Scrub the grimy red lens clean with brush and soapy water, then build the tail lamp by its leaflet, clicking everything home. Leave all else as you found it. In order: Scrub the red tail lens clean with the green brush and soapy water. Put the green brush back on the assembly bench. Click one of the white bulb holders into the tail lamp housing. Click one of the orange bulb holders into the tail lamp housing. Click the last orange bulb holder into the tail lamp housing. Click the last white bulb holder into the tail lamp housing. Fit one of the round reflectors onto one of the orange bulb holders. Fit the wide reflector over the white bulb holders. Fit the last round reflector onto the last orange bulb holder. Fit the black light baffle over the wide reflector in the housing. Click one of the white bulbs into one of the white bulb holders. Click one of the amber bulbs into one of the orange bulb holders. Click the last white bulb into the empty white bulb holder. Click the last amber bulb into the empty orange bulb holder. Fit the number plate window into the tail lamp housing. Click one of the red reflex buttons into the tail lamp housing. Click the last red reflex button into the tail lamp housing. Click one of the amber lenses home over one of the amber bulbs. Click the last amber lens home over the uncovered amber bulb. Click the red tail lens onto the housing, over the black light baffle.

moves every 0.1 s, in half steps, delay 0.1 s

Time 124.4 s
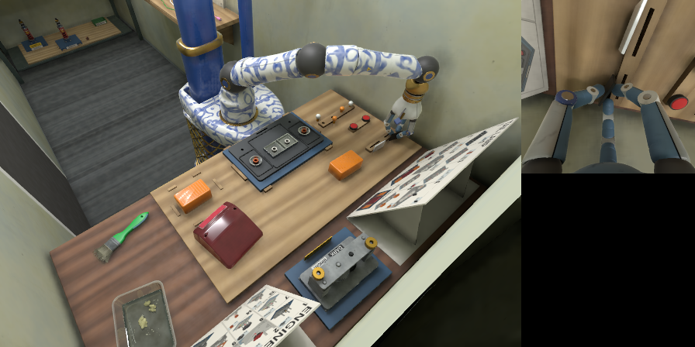C551 R616692445500600500461500592011t500488647i511506647m487508647e535622449

Rt500506500i495497500m504497500
Rt500500499i499499499m505497500
Rm505497500
Rm506496499
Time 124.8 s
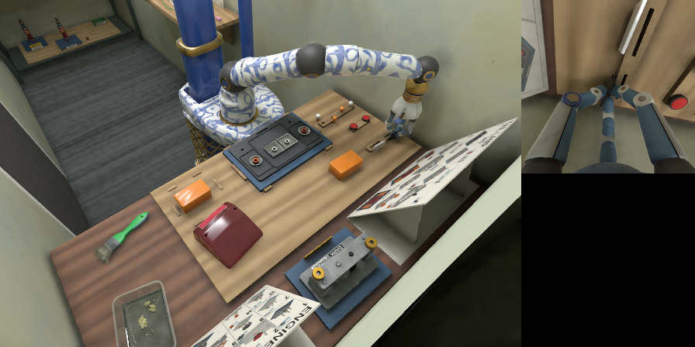C551 R616692445500600500461500592007t500488647i509506647m491506648e535622449

Rm506496499
Rt500507497i492495496m507495496
Rt500514493i484491490m513492490
Rt500519490i479488486m518489486
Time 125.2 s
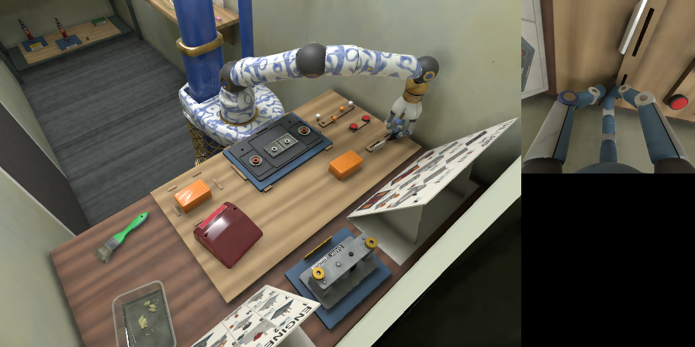C551 R616692445500600500461500592003t500488647i508505646m494504647e535622449

R498496499i482488487m517489486
R494478498500502500500t500516491i482488487m517488487
R484458498500506500500
R456448496500516500500
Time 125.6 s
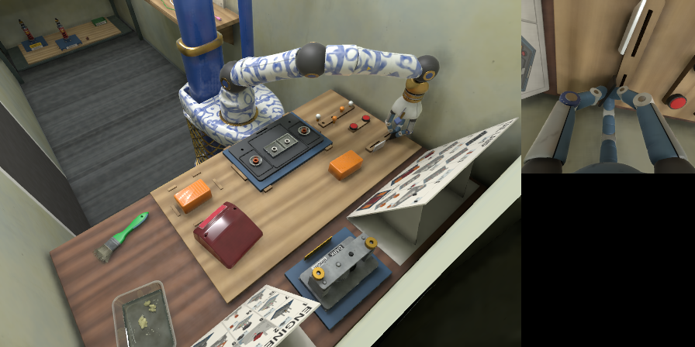C551 R615689444500600500462500592000t500490646i506505645m495504646e534619449

R427452492500526500500e430434481
R407464489499534502500e414428482
R399478489499536502500
R397488489500538500500
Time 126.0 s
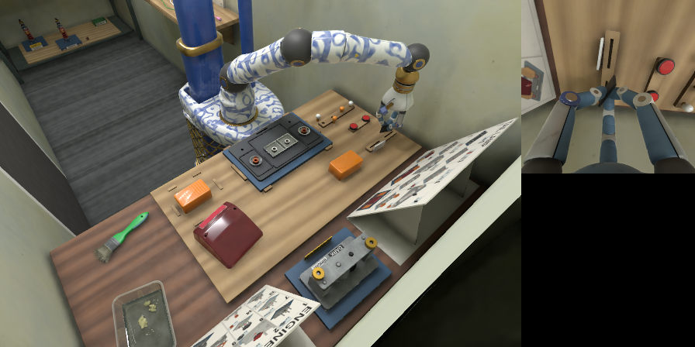C551 R600680442500600499481501598000t500490646i506505645m495504646e517604446

R393494487500538500500
R393498487500538503500
R394500490500538503500
R394500490499538502500
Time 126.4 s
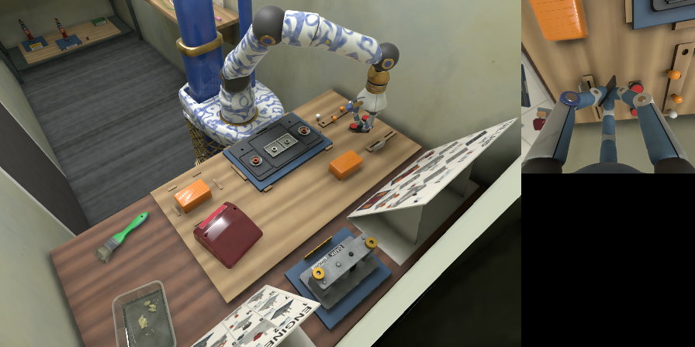C551 R575679439500600498512502599000t500490646i506505645m495504646e498591451

R394498490499538502500m516487487
R395498488500540503500
R395500488500540503500
R395500488500538503500
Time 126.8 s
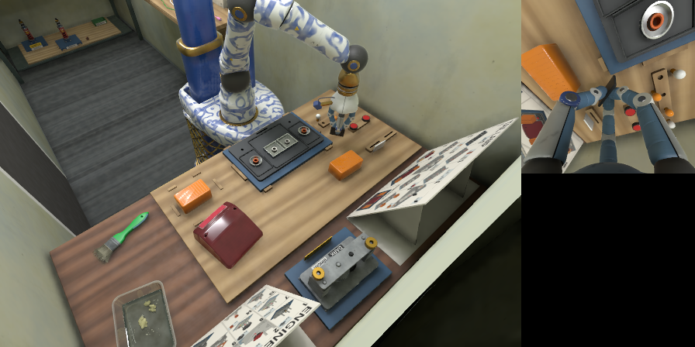C551 R553679437499600497540503592000t500490646i506505645m494504646e485582465

R395500488499538502500
R395500488499538502500
R397500489500538503500
R399500489500536503500
